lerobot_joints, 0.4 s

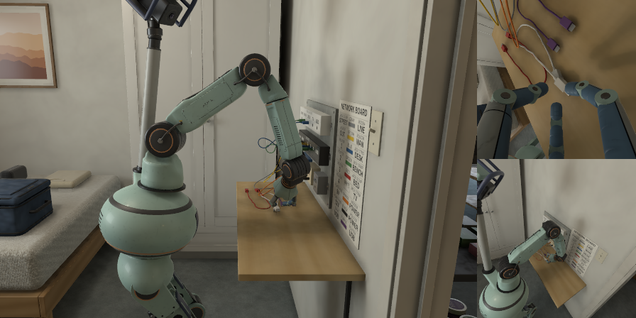R joints 22 40 115 -119 -53 -159, 409 4 862, 8 69 -72, -8 -71 -70, 28, tips 0 -22 147, 19 11 147, -19 11 147. Torso joints 285. Base. Camera -144 -1226 1344, 29 93 -23, 96 -30 1
{"j1.pos": 22.0, "j2.pos": 40.3, "j3.pos": 114.7, "j4.pos": -118.5, "j5.pos": -53.5, "j6.pos": -159.0, "grip.pos": 20, "thumb_x.pos": 0.0, "thumb_y.pos": -21.8, "thumb_z.pos": 146.6, "index_x.pos": 19.2, "index_y.pos": 11.0, "index_z.pos": 146.6, "middle_x.pos": -19.2, "middle_y.pos": 11.0, "middle_z.pos": 147.0, "t1.pos": 285.2, "forward.pos": 0.0, "left.pos": 0.0, "turn_left.pos": 0.0}

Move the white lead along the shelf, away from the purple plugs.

{"j1.pos": 20.5, "j2.pos": 41.3, "j3.pos": 113.9, "j4.pos": -118.3, "j5.pos": -53.1, "j6.pos": -159.2, "grip.pos": 20, "thumb_x.pos": 0.0, "thumb_y.pos": -22.3, "thumb_z.pos": 147.1, "index_x.pos": 18.8, "index_y.pos": 11.0, "index_z.pos": 146.4, "middle_x.pos": -19.0, "middle_y.pos": 10.6, "middle_z.pos": 146.8, "t1.pos": 285.2, "forward.pos": -0.1, "left.pos": 0.0, "turn_left.pos": 0.0}
